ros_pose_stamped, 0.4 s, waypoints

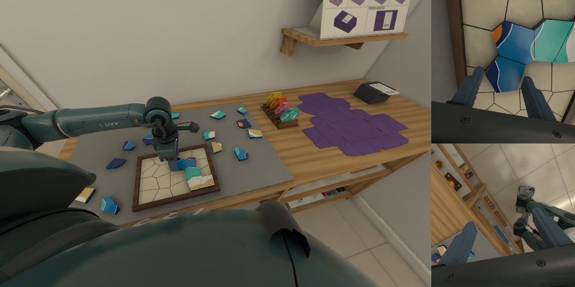R 311 -345 337, -1 0 -100, -96 -27 1, 80. L 349 263 48, 0 0 -100, -90 -43 0, 56. Base. Head 19 48. Camera 104 26 484, 63 22 -74, 33 -94 0
right_pose: {position: {x: 0.3108, y: -0.3449, z: 0.3369}, orientation: {x: 0.797, y: -0.603, z: -0.005, w: 0.004}}
right_gripper: {position: 0.0800}
left_pose: {position: {x: 0.3490, y: 0.2633, z: 0.0478}, orientation: {x: -0.845, y: 0.535, z: -0.001, w: 0.001}}
left_gripper: {position: 0.0555}
base: {forward: 0.0000, left: 0.0000, turn_left: 0.000}
head: {pan: 0.335, tilt: 0.839}

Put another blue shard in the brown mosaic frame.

left_pose: {position: {x: 0.3757, y: 0.2887, z: 0.0629}, orientation: {x: -0.908, y: 0.419, z: -0.001, w: 0.002}}
left_gripper: {position: 0.0645}
head: {pan: 0.334, tilt: 0.838}
